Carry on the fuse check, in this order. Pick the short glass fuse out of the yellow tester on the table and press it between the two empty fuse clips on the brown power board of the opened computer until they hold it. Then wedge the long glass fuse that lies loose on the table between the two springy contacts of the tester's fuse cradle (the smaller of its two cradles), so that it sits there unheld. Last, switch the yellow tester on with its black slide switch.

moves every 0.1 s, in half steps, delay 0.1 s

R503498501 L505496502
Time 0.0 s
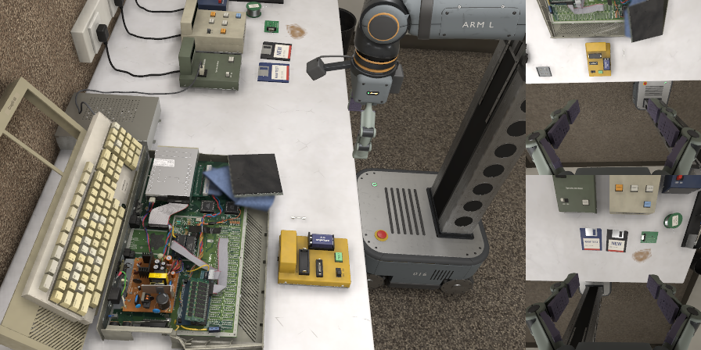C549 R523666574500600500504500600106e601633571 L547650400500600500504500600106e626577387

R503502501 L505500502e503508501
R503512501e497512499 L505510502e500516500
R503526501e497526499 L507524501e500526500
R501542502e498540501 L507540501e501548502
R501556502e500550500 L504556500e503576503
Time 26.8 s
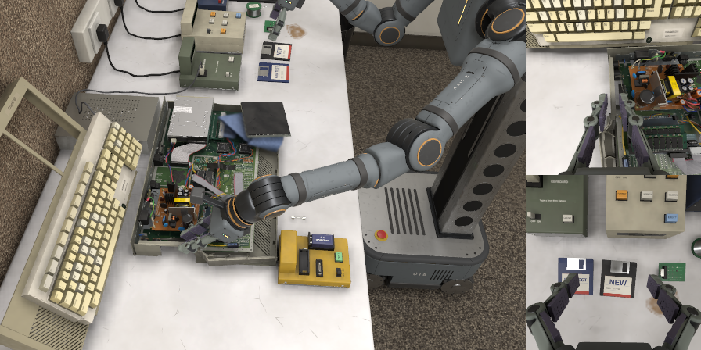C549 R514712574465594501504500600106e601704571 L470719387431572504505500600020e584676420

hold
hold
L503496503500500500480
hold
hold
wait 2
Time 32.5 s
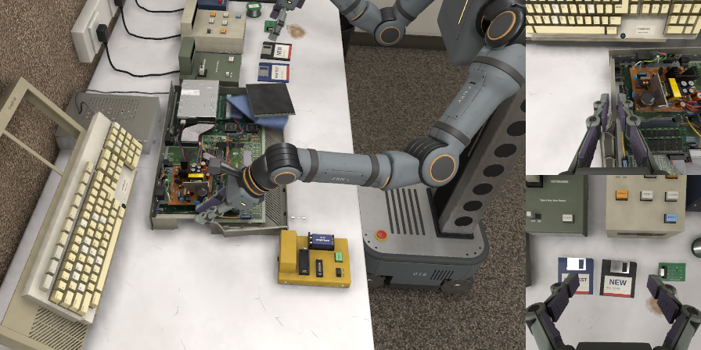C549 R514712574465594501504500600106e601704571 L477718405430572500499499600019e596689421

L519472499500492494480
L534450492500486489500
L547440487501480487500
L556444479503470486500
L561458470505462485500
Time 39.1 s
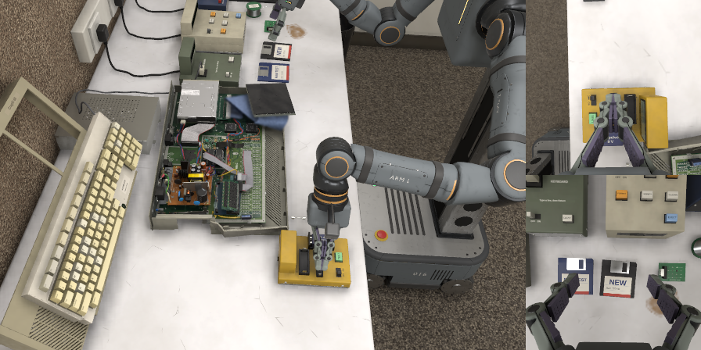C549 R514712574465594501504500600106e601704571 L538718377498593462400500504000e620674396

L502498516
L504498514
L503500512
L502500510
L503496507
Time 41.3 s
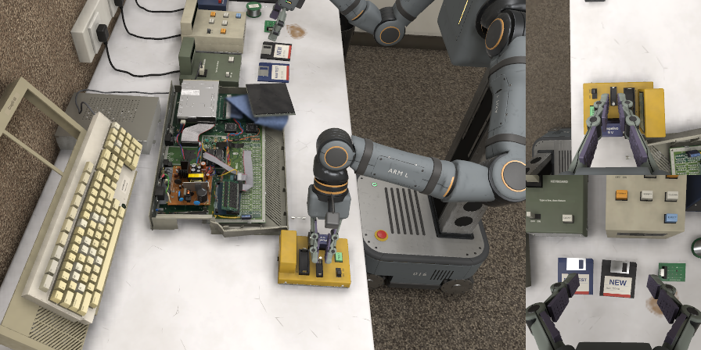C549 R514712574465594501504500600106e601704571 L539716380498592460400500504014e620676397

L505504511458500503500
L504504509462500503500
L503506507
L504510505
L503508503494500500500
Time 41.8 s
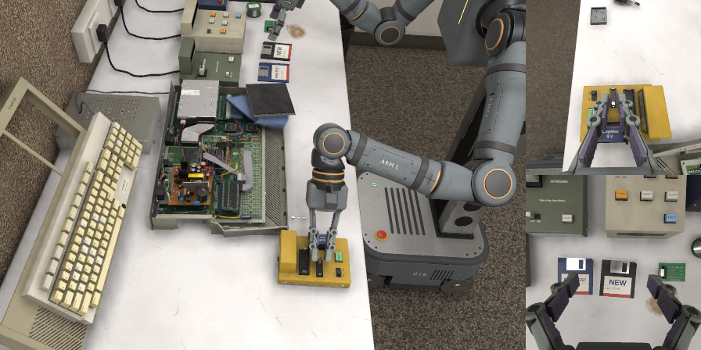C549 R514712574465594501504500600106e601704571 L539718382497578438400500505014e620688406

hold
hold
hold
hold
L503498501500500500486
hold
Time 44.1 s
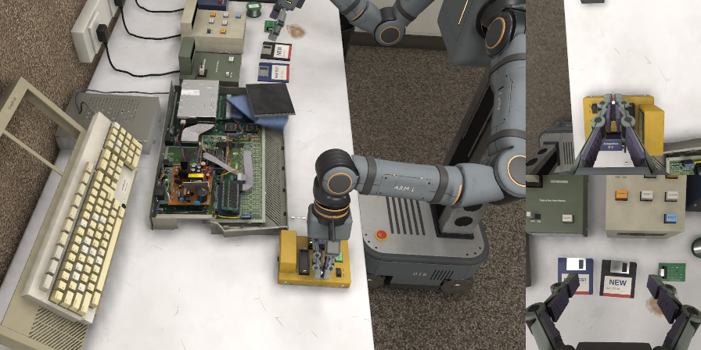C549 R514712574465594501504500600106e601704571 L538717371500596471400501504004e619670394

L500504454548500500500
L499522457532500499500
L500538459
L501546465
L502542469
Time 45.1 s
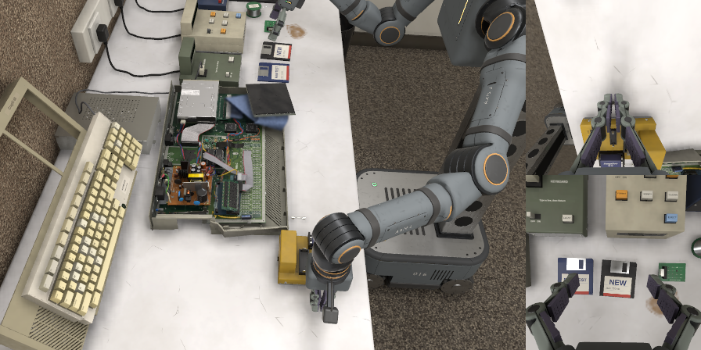C549 R514712574465594501504500600106e601704571 L537725357500600500400500504004e607671399

L503498503
hold
L502500504
L503504501
L503508501
L503510501
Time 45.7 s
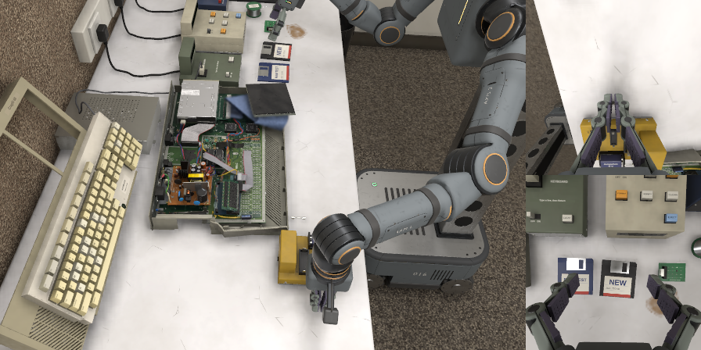C549 R514712574465594501504500600106e601704571 L537725357500600500400500504004e607671399

L502510499
L502510499
L503510497
L502514495
L502516495
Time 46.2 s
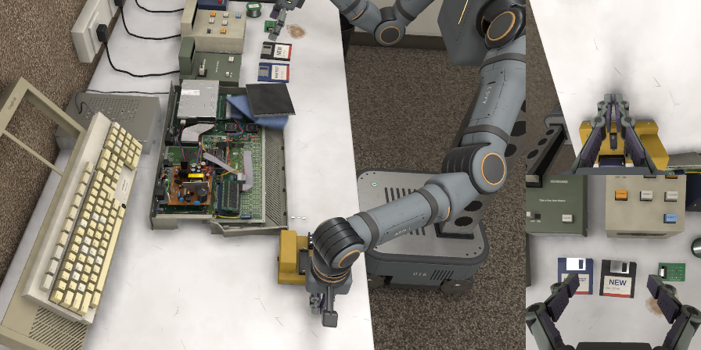C549 R514712574465594501504500600106e601704571 L537727356500600501400500504004e606672400

L503518497
L503516501
L503514503
hold
hold
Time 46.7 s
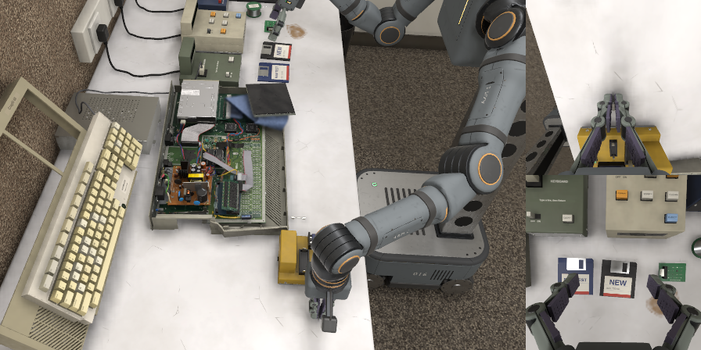C549 R514712574465594501504500600106e601704571 L537730355500600500400500504004e605672400

hold
L503500503500500500510
L503496503500500500520
L503492503
L503492503500500500518
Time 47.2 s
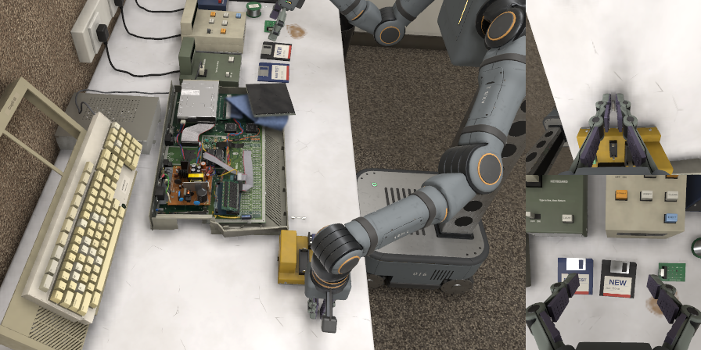C549 R514712574465594501504500600106e601704571 L537730355500600500400500504014e605672400

L502486504
L499480507
L493476514
L490478522500508500500
L491484519500544500500
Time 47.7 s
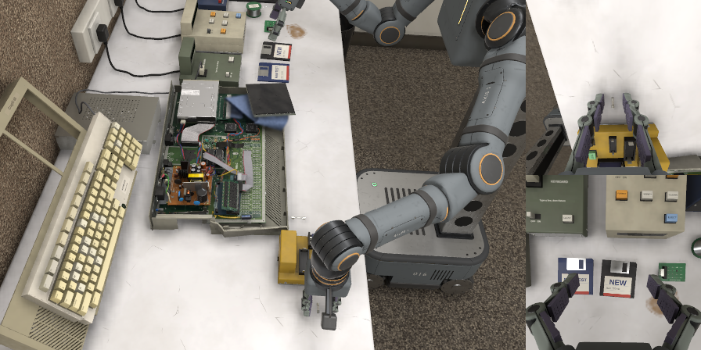C549 R514712574465594501504500600106e601704571 L537728356500600500400500504032e605672400

L495492513500586500500
L499496507500620500500
L502496504500636500500
L502496504500642500500
L503496501498644501500
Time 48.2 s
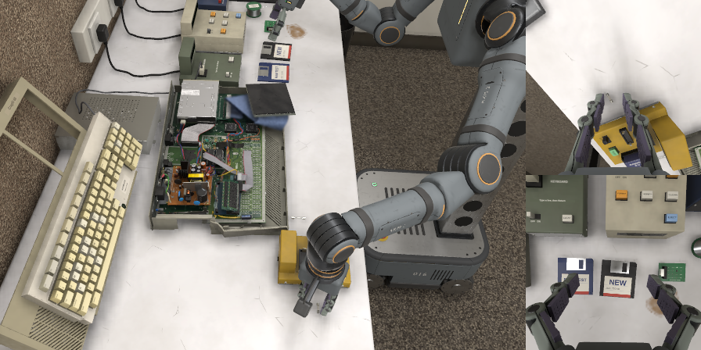C549 R514712574465594501504500600106e601704571 L535726358500600500416500554032e605672401

L503496501498646501500
L503498501500640500500
L503498503500604500500
hold
hold
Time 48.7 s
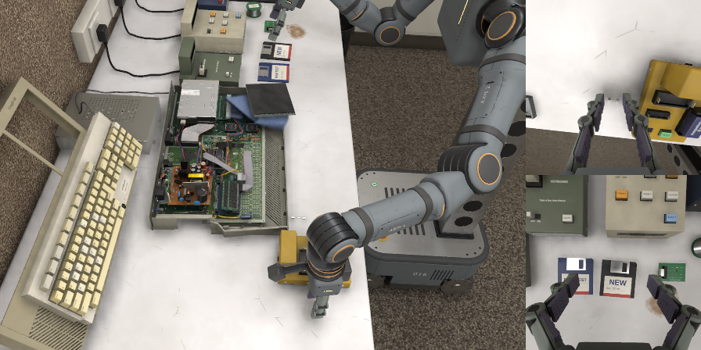C549 R514712574465594501504500600106e601704571 L535726358500600500493500600032e605672401

L503496501
hold
hold
L503506503
L503512503
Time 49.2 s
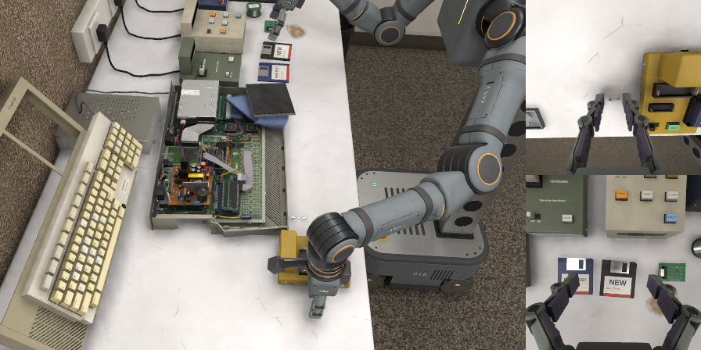C549 R514712574465594501504500600106e601704571 L535726358500600500504500600032e605672401

L503518503
L503516503
hold
L503504503
hold
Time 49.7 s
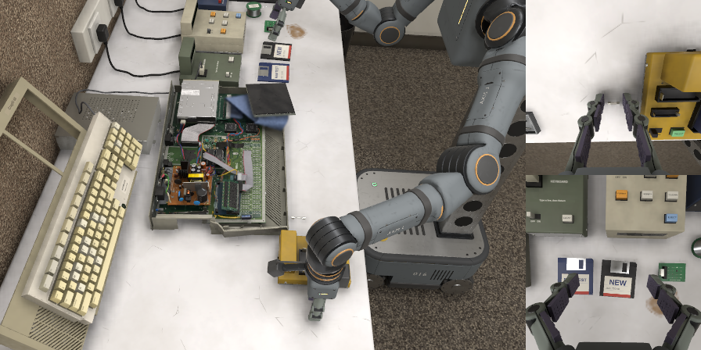C549 R514712574465594501504500600106e601704571 L535729358500600500504500600032e605673401

hold
hold
L503496501500500500479
hold
hold
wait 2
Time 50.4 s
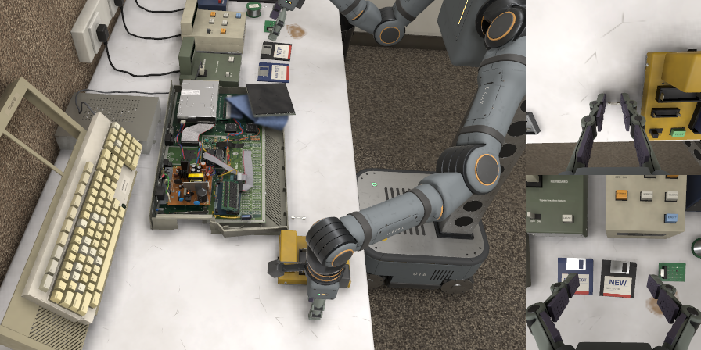C549 R514712574465594501504500600106e601704571 L535730358500600500504500600021e605673401

hold
hold
hold
L502482504
L500464504499500503500
L500434504500500504500
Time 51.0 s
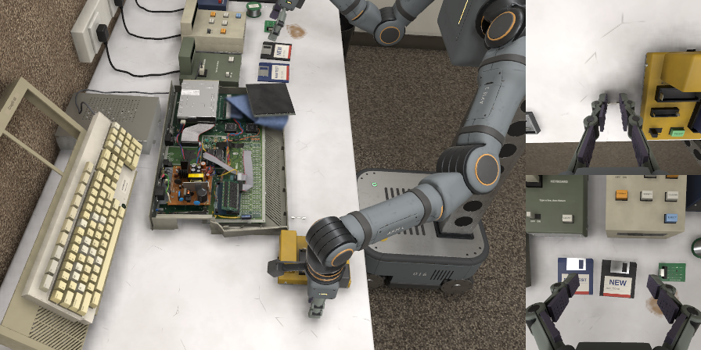C549 R514712574465594501504500600106e601704571 L535729358500600500504500600020e605673401

L497410508500500506500
L490396517501500508500
L478394531502500510500
L458408555501498513500
L439430578501498517500
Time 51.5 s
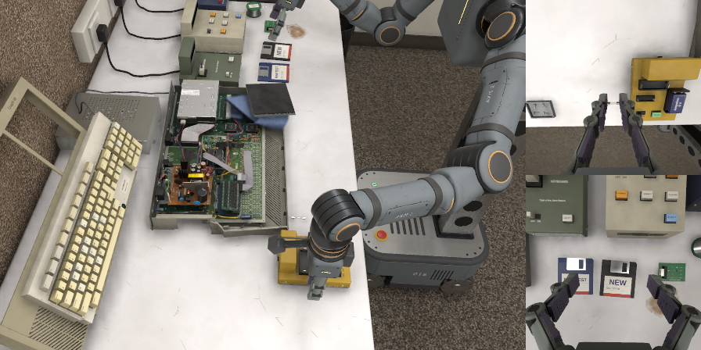C549 R514712574465594501504500600106e601704571 L533712361495600500504500600020e607668398

L423450595501498519500
L414466605501498519500
L409474610501498519500
L407478610501498519500
L407480610500498522500
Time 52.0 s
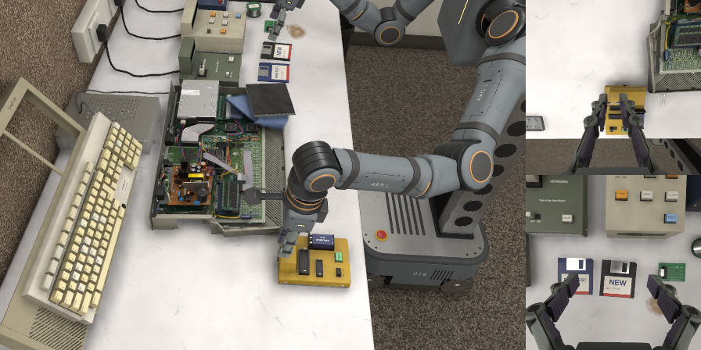C549 R514712574465594501504500600106e601704571 L517703379484599500502500600020e601672402

L407482610500496522500
L407484604500496520500
L405488600501498519500
L406492591501498517500
L408496586501498517500
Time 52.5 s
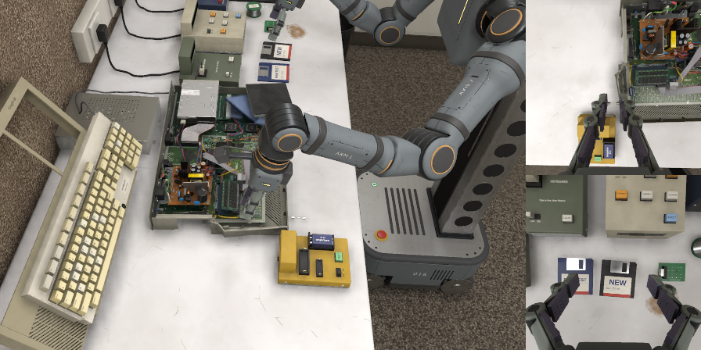C549 R514712574465594501504500600106e601704571 L500701397473596500500500600020e589677415

L408500580500496515500
L408502575500496515500
L409504573498498516500
L412504569497498514500
L429502558498498512500
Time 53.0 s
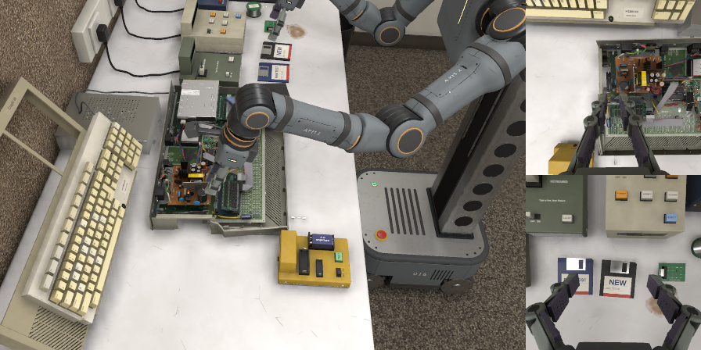C549 R514712574465594501504500600106e601704571 L482702413463593500498499600020e577676430

L447500544499498509500
L470500526
L486500512500500504500
hold
hold
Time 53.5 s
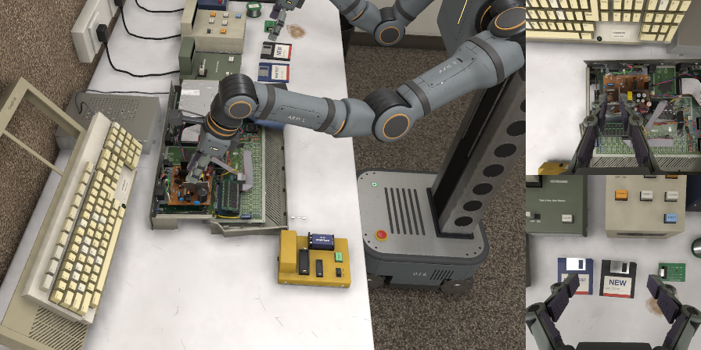C549 R514712574465594501504500600106e601704571 L471702421458591499498500600020e572673437

hold
L494504500500500511500
L486510502499500522500
L477516501499502535500
L470522502499502544500
L467524503499502550500
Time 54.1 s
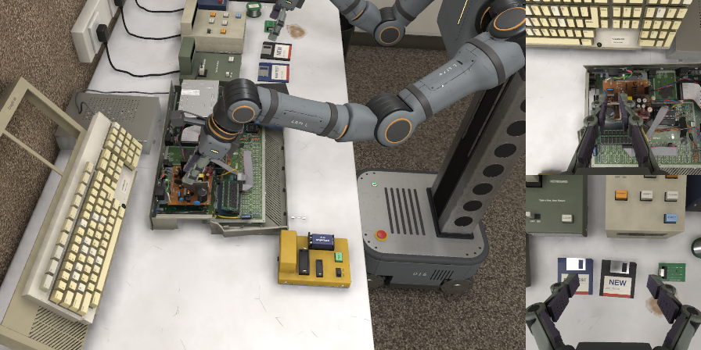C549 R514712574465594501504500600106e601704571 L468704421450587499498500600020e574677437

L467526503499502550500
L471526503501502543500
L477528503501502534500
L481528501500500526500
L486528502500500520500
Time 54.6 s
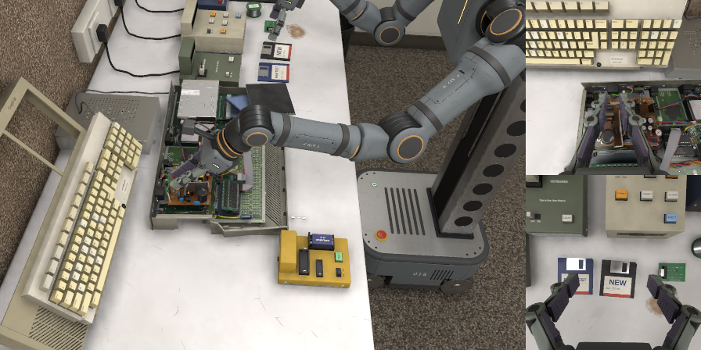C549 R514712574465594501504500600106e601704571 L462709422427568500499500600020e582686435

L492520501
hold
hold
hold
hold
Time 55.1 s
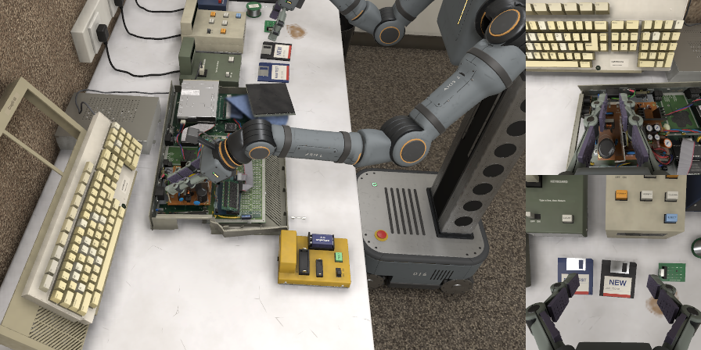C549 R514712574465594501504500600106e601704571 L460713422421562500499500600020e584689435

L501504502
L501508502
L501510502
L501510502
L501508502
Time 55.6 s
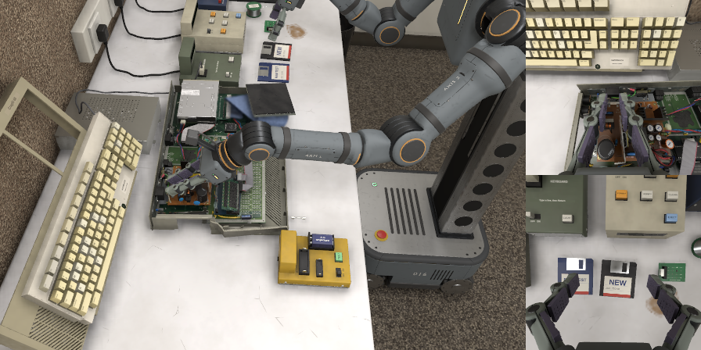C549 R514712574465594501504500600106e601704571 L460715422422562500499500600020e584689435

L501506502
L503504501
hold
hold
hold
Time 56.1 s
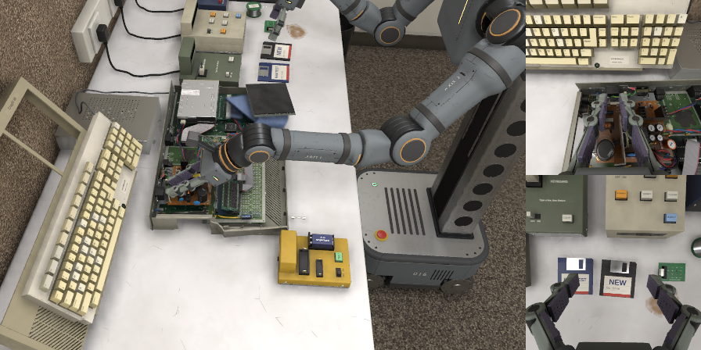C549 R514712574465594501504500600106e601704571 L460716422421562500499500600020e584689436

L500502500
L497502499
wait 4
L497500499
L500498500
L500496500
hold
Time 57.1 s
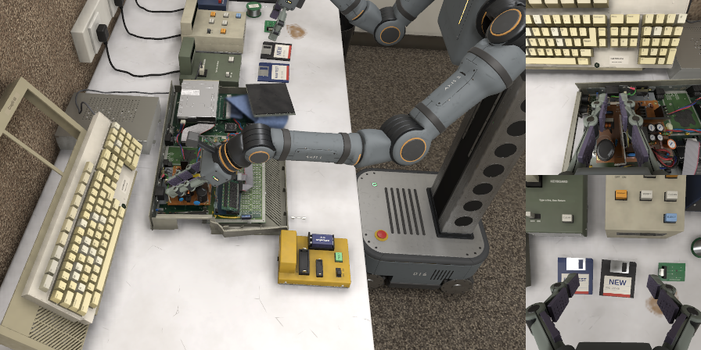C549 R514712574465594501504500600106e601704571 L460716422421562500500499600020e584689436

hold
hold
L500494500499496503500
L500492500499494503500
L500494500
L501496502500494500500
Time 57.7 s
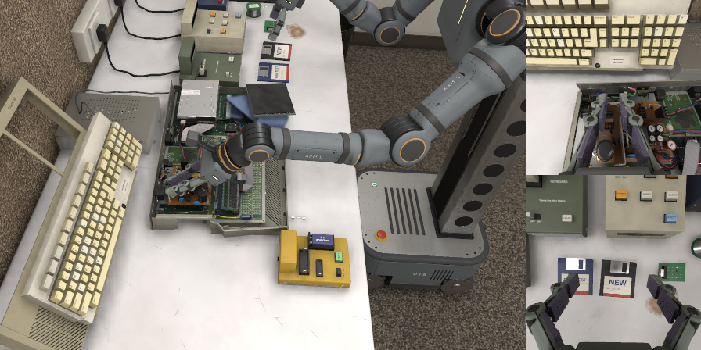C549 R514712574465594501504500600106e601704571 L459716422421562499498500600020e584689436

L501500502
hold
hold
hold
L501500502500496500500
L501500502500492500500
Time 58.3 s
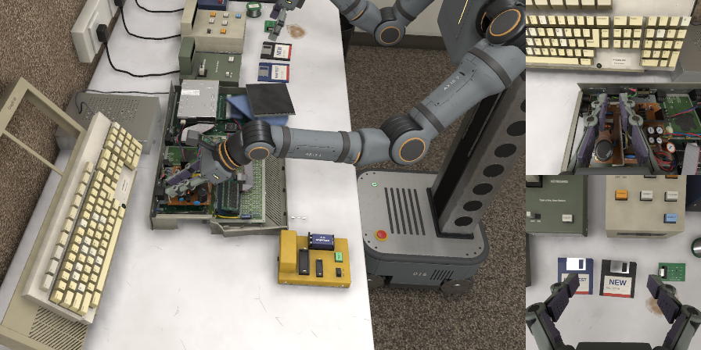C549 R514712574465594501504500600106e601704571 L459716422421561497496500600020e584689436

L501502502
L501504502
hold
hold
hold
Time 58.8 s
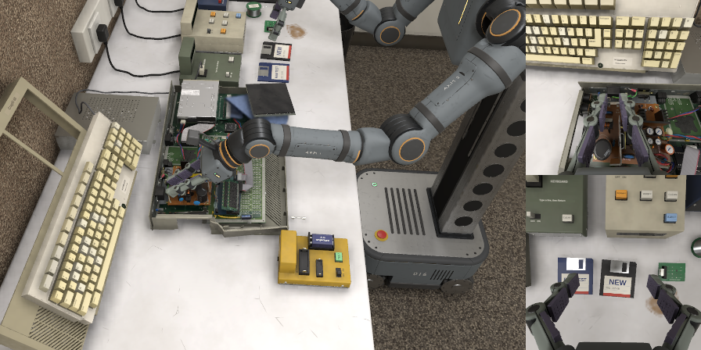C549 R514712574465594501504500600106e601704571 L459716422421561494493500600020e584690437

L501502502500504500500
L503498501500508500500
L502498499499512503500
L502498499499512503500
hold
L502500499
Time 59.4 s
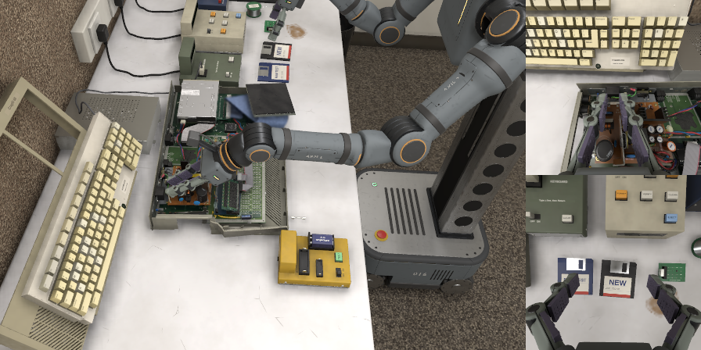C549 R514712574465594501504500600106e601704571 L459716422420560499498500600020e585690436

hold
hold
hold
L503498501500500500510
L503498501500500500505
hold
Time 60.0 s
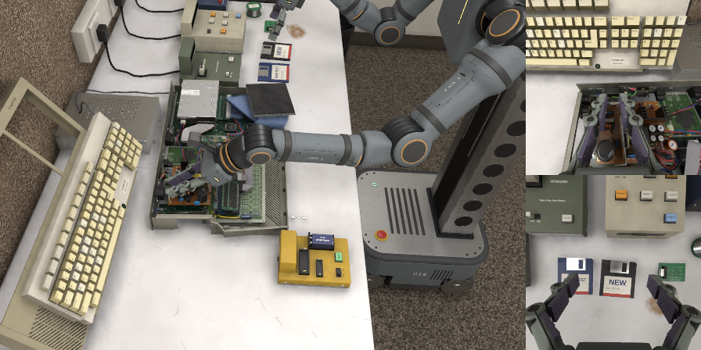C549 R514712574465594501504500600106e601704571 L460716421420560500499500600020e585690435

hold
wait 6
L499496503
hold
hold
hold
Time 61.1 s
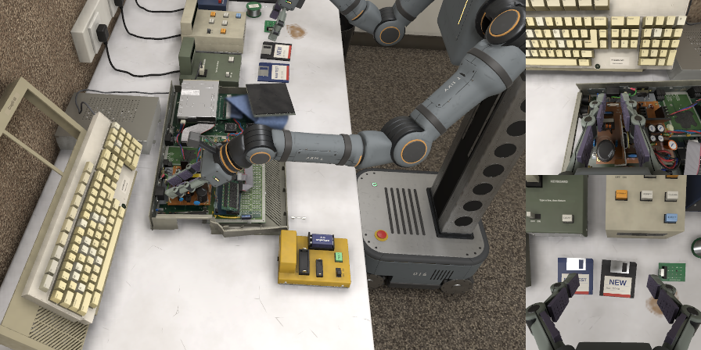C549 R514712574465594501504500600106e601704571 L459716422420560500499500600025e585690435

hold
L503494501
L503490501499500498500
L504484500500500494500
L506478500500500489500
L506476500501500487500
L504478500501500487500
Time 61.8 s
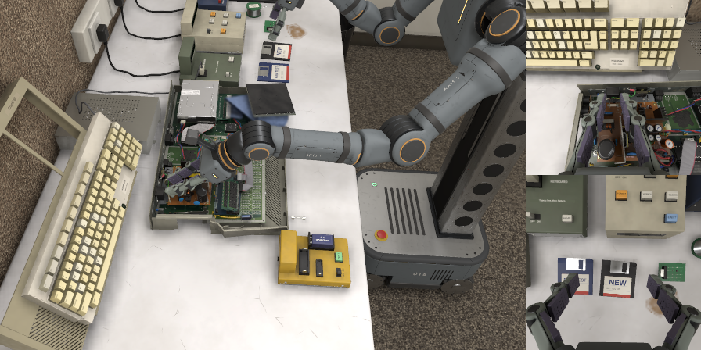C549 R514712574465594501504500600106e601704571 L460714422422563500499500600025e584689435

hold
L503492501500500494500
hold
hold
hold
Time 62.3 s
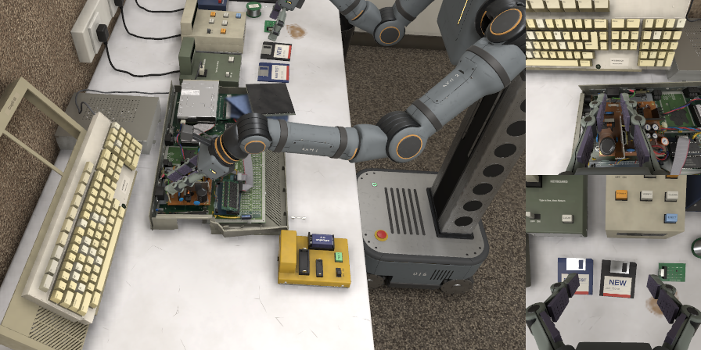C549 R514712574465594501504500600106e601704571 L460712421426567500499500600025e582686435

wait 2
L500498496499510503496
L499498492500520504500
L496500484500532506500
L495500483500540506500
L494502481501542508500
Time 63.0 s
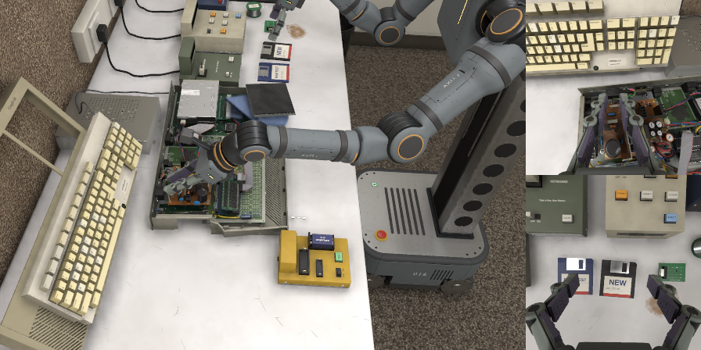C549 R514712574465594501504500600106e601704571 L459712420425566506508500600021e581685434

L496502484501538508500
L498504490502526506500
L500508494
L501512497
L502514499
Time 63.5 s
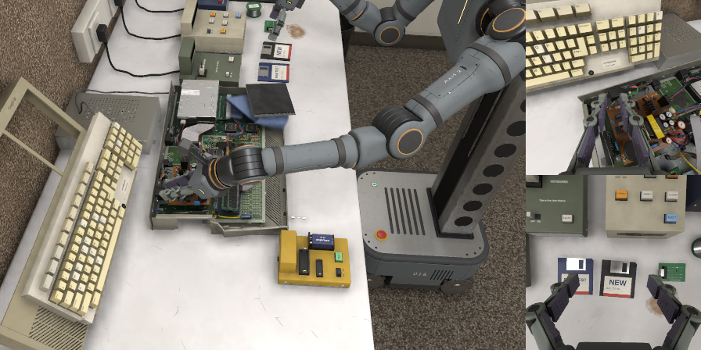C549 R514712574465594501504500600106e601704571 L458714417426563524530499595021e578677430

L501510502
hold
L503500503498500501500
hold
hold
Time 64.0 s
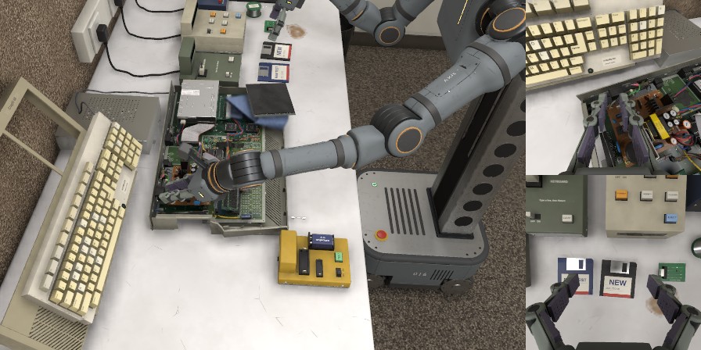C549 R514712574465594501504500600106e601704571 L458716417426563524530500595021e577676430

hold
L503498501
L503500501
L503504503
L505506502
L505508502
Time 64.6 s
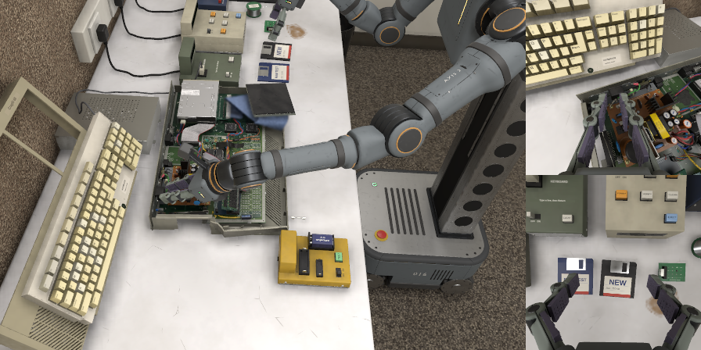C549 R514712574465594501504500600106e601704571 L458717417426563524530500595021e577677430

L504510500
L504512500
L504514500
L504516500
L505516502
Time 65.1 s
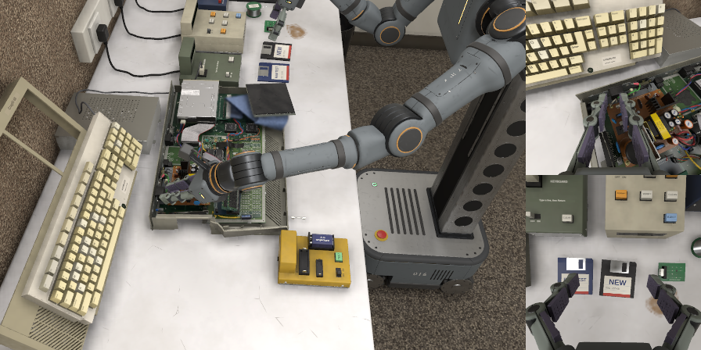C549 R514712574465594501504500600106e601704571 L458717417425562524530500595021e577677431

L505516502
hold
hold
hold
hold
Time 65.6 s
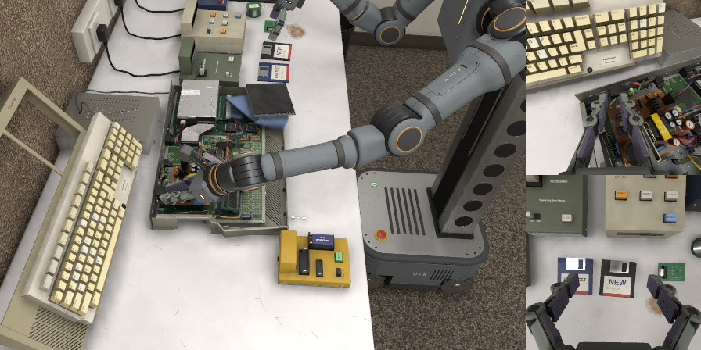C549 R514712574465594501504500600106e601704571 L457718418425562524530500595021e577677431

L508514499
hold
L508516499
L510518498
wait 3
L506510500
L504502500
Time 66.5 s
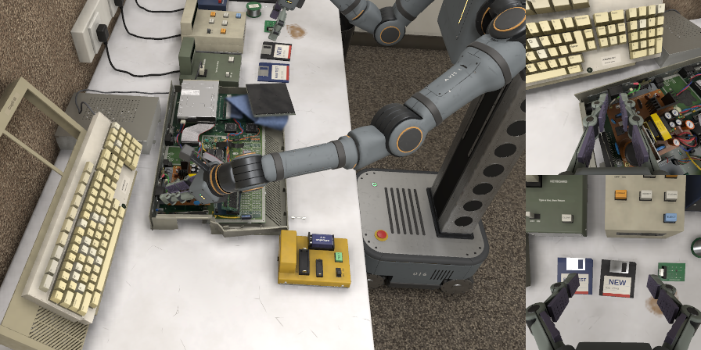C549 R514712575465594501504500600106e601704571 L458718418424561524530500595021e577677431

L504494500
L504484500
L506472500
L510460502499500498500
L513456505499494492500
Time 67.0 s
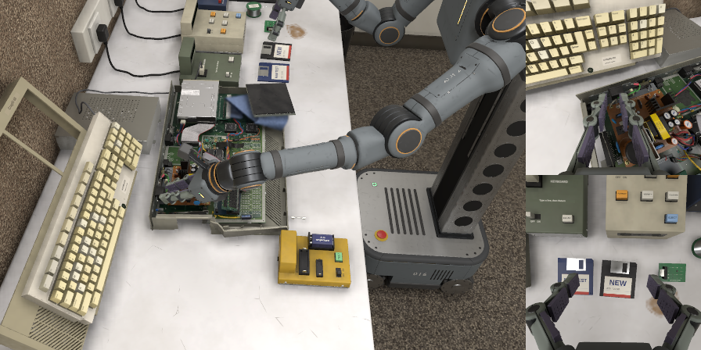C549 R514712574465594501504500600106e601704571 L458716417426563523530500595021e577677430

L516460508498486484500
L519466509497476477500
L521470513495470472500
L522470512496466469500
L524470511494466470500
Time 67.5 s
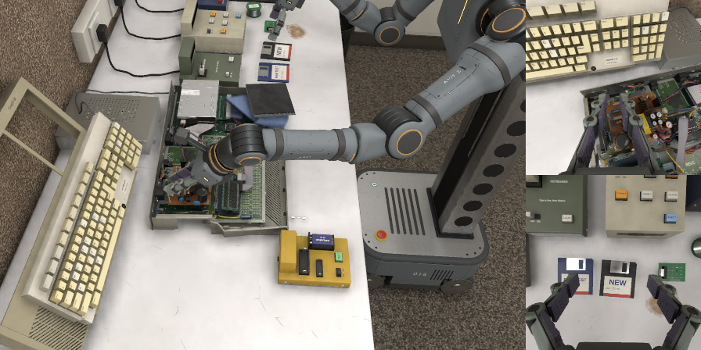C549 R514712574465594501504500600106e601704571 L460710418431570516521499598021e578679431

L522474510495468472500
L519478509496474476500
L514484507498482484500
hold
hold
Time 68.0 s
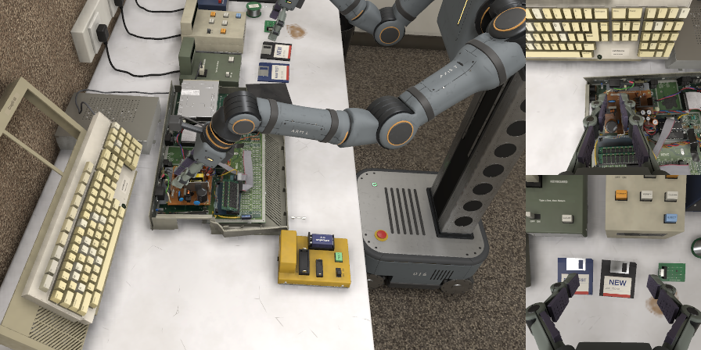C549 R514712574465594501504500600106e601704571 L464705420443582500500500600021e574676436

hold
hold
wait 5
L499504498500508506500
L494510496502514514500
L491516493502524521500
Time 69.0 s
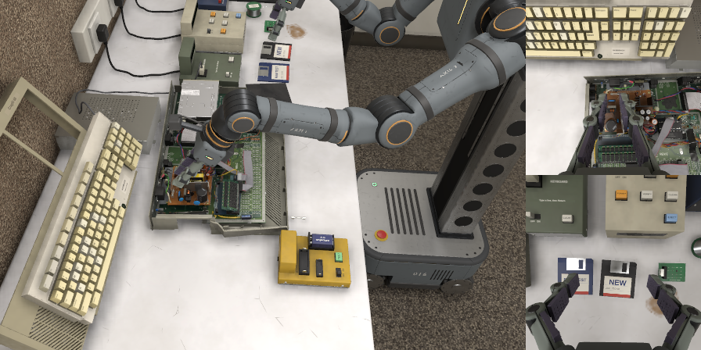C549 R514712574465594501504500600106e601704571 L464706420443582501501500600021e574676436

L486520493505528526500
L485522491506532530500
L483522490505532533500
L485520489504530531500
L487518490503526527500
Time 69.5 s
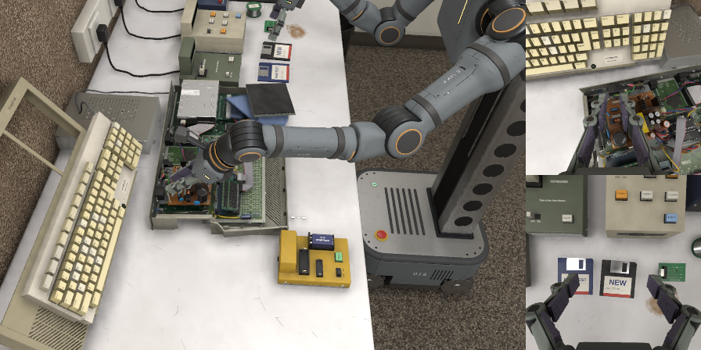C549 R514712574465594501504500600106e601704571 L461710419431571515521499598021e578679432

L493516494501518519500
L496514495
L497514499
L498516501501502502500
L501516502
